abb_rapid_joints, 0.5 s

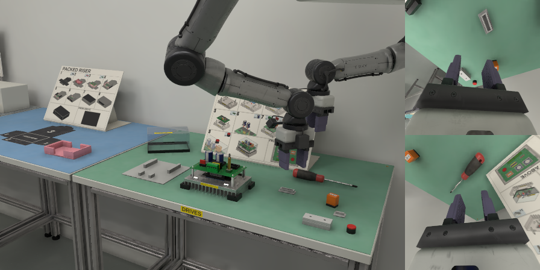R joints 34 34 -85 110 -143 81 -19, 309 -110 1032, 0 0 -100, 99 11 0, 35. L joints 37 22 -111 105 29 -74 -77, 190 44 967, 0 0 -100, -1 -100 0, 45. Torso joints 692. Base. Camera -701 651 1349, 90 -34 -28, -35 -94 1
T_ROB_R: MoveAbsJ [33.9,33.9,-84.6,109.9,-142.5,81.4,-18.6], vmax, fine, tool0;
T_ROB_R: g_MoveTo 35.4;
T_ROB_L: MoveAbsJ [37.0,21.6,-110.9,105.3,28.6,-73.8,-77.5], vmax, fine, tool0;
T_ROB_L: g_MoveTo 44.8;
Set_torso [691.5];
Set_base [0.0,0.0,0.0];

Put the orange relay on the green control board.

T_ROB_R: MoveAbsJ [33.9,33.9,-84.6,109.9,-142.6,81.4,-18.6], vmax, fine, tool0;
T_ROB_L: MoveAbsJ [22.6,8.3,-105.5,89.4,20.0,-76.3,-56.3], vmax, fine, tool0;
Set_base [-0.1,0.0,0.0];
